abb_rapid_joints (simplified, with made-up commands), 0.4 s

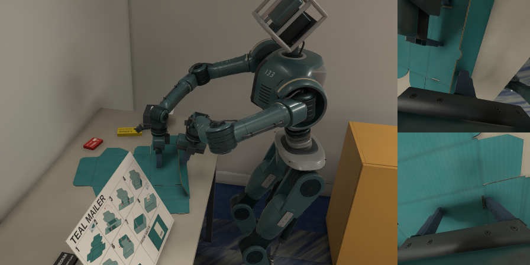R joints 73 14 -96 66 78 -74 55, 524 -62 15, 1 0 -100, 1 -100 0, 100. L joints 82 28 -107 111 60 -64 2, 421 45 66, 26 -14 -96, -97 -2 -26, 0. Torso joints 426. Base. Camera 499 1432 986, -8 -87 -49, -100 8 3
T_ROB_R: MoveAbsJ [72.7,14.2,-96.0,66.5,77.8,-73.8,54.6], v10, fine, tool0;
T_ROB_R: g_MoveTo 99.9;
T_ROB_L: MoveAbsJ [82.1,28.1,-107.3,110.6,59.8,-64.4,1.7], v10, fine, tool0;
T_ROB_L: g_MoveTo 0.0;
Set_torso [425.9];
Set_base [0.0,0.0,0.0];

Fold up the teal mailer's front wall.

T_ROB_R: MoveAbsJ [71.7,13.9,-96.7,65.6,77.6,-73.3,54.2], v30, fine, tool0;
T_ROB_R: g_MoveTo 100.0;
T_ROB_L: MoveAbsJ [73.7,32.3,-109.7,129.7,34.6,-79.8,38.6], v200, fine, tool0;
T_ROB_L: g_MoveTo 0.5;
Set_torso [425.0];
Set_base [-0.1,0.1,0.0];
